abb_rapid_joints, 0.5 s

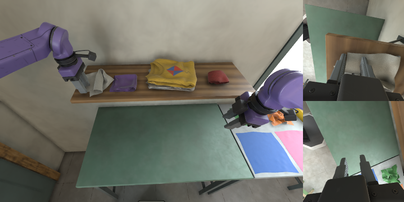R joints 147 87 51 133 -45 -103 -4, 396 -282 347, 20 18 -96, 97 -14 18, 30. L joints 127 48 57 84 85 103 -92, 560 292 367, 2 -7 -100, 100 3 2, 34. Torso joints 839. Base. Head 0 48. Camera 129 0 753, 67 0 -74, 0 -100 0
T_ROB_R: MoveAbsJ [146.8,86.7,50.8,132.5,-44.8,-103.3,-4.4], vmax, fine, tool0;
T_ROB_R: g_MoveTo 30.0;
T_ROB_L: MoveAbsJ [127.3,47.9,56.6,84.4,84.8,103.4,-92.0], vmax, fine, tool0;
T_ROB_L: g_MoveTo 34.1;
Set_torso [838.9];
Set_base [0.0,0.0,0.0];
Set_head [0.0,47.9];

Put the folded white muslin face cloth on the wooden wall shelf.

T_ROB_R: MoveAbsJ [146.8,86.6,50.8,132.4,-44.8,-103.2,-4.4], vmax, fine, tool0;
T_ROB_L: MoveAbsJ [126.6,48.2,56.7,85.0,84.7,102.1,-91.4], vmax, fine, tool0;
